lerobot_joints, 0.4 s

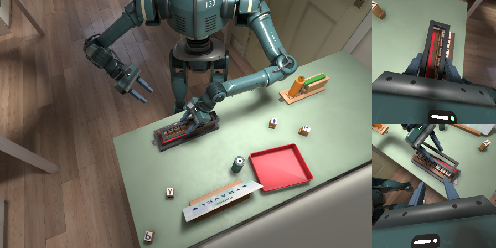R joints 48 54 -30 112 -84 83 -28, 453 -179 219, 19 64 -74, 96 -28 1, 45. L joints 68 28 -76 96 -109 55 0, 519 -22 100, 28 -58 -77, -90 -43 -1, 55. Torso joints 484. Base. Camera 951 71 884, -49 -10 -87, -9 99 -7
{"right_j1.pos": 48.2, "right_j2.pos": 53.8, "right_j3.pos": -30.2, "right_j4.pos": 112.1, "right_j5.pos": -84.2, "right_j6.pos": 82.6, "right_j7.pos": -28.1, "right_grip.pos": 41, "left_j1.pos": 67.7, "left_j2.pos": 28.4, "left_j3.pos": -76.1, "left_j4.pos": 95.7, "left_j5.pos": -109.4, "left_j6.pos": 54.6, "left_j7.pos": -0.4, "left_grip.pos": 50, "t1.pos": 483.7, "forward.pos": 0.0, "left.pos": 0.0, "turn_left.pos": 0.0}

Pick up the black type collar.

{"right_j1.pos": 48.2, "right_j2.pos": 53.8, "right_j3.pos": -30.3, "right_j4.pos": 112.2, "right_j5.pos": -84.3, "right_j6.pos": 82.6, "right_j7.pos": -28.0, "right_grip.pos": 41, "left_j1.pos": 66.2, "left_j2.pos": 27.7, "left_j3.pos": -77.3, "left_j4.pos": 100.6, "left_j5.pos": -115.9, "left_j6.pos": 55.0, "left_j7.pos": 8.9, "left_grip.pos": 41, "t1.pos": 483.7, "forward.pos": 0.1, "left.pos": -0.2, "turn_left.pos": 0.0}
